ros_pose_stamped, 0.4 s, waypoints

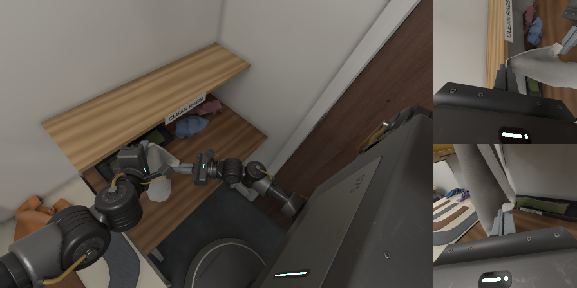R 509 -50 172, 78 59 -20, 61 -79 0, 2. L 538 31 372, 64 -67 -38, -35 18 -92, 2. Camera 224 172 868, 30 -49 -82, -73 -67 13
right_pose: {position: {x: 0.5086, y: -0.0503, z: 0.1724}, orientation: {x: -0.733, y: -0.248, z: -0.600, w: 0.203}}
right_gripper: {position: 0.0019}
left_pose: {position: {x: 0.5379, y: 0.0313, z: 0.3721}, orientation: {x: -0.357, y: 0.750, z: -0.530, w: 0.172}}
left_gripper: {position: 0.0019}

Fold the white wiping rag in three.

right_pose: {position: {x: 0.5207, y: -0.0721, z: 0.1888}, orientation: {x: -0.719, y: -0.258, z: -0.608, w: 0.217}}
right_gripper: {position: 0.0000}
left_pose: {position: {x: 0.5435, y: 0.0426, z: 0.3473}, orientation: {x: -0.440, y: 0.679, z: -0.579, w: 0.097}}
left_gripper: {position: 0.0000}
